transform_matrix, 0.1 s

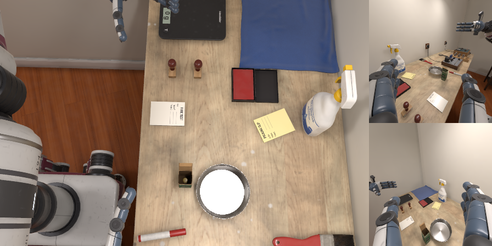R 483 -42 1305, 62 78 -7, 78 -62 3, 126, tips 0 -75 145, 23 74 147, 0 74 147, -23 74 147. L 421 431 1170, 61 -79 -7, -79 -61 -2, 126, tips 0 76 145, 23 -74 147, 0 -74 147, -23 -74 147. Camera 520 -32 1885, -1 28 -96, 100 3 0
right matrix: 0.025 0.780 0.625 0.483 0.072 -0.625 0.777 -0.042 0.997 0.025 -0.072 1.305; gripper: 0.126; thumb: 0.000 -0.075 0.145; index: 0.023 0.074 0.147; middle: 0.000 0.074 0.147; ring: -0.023 0.074 0.147
left matrix: 0.029 -0.794 0.608 0.421 -0.066 -0.608 -0.791 0.431 0.997 -0.017 -0.070 1.170; gripper: 0.126; thumb: 0.000 0.076 0.145; index: 0.023 -0.074 0.147; middle: 0.000 -0.074 0.147; ring: -0.023 -0.074 0.147

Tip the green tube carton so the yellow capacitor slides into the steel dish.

right matrix: 0.018 0.763 0.646 0.487 0.106 -0.644 0.758 -0.038 0.994 0.055 -0.093 1.293; gripper: 0.113; thumb: 0.000 -0.063 0.145; index: 0.023 0.062 0.147; middle: 0.000 0.062 0.147; ring: -0.023 0.062 0.147
